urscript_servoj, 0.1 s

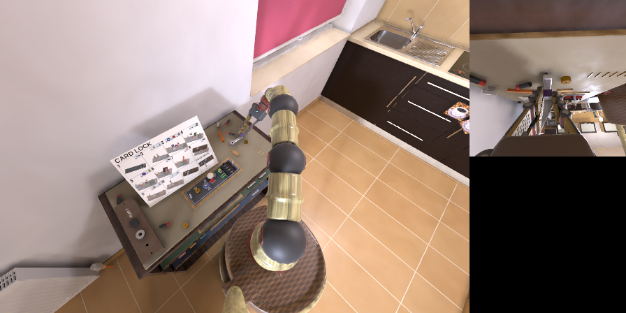R joints 35 69 10 48 34 98 32, 635 -234 63, -18 80 -57, -97 -23 -1, 19. Torso joints 253. Base. Camera 41 152 902, 47 -26 -85, -49 -87 0
servoj([0.6087, 1.2007, 0.1659, 0.8438, 0.5912, 1.7136, 0.5639])
rq_move(219)
set_torso([0.253])
set_base([0.000, 0.000, 0.0000])

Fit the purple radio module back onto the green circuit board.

servoj([0.6086, 1.2048, 0.1667, 0.8420, 0.5913, 1.7110, 0.5623])
rq_move(236)
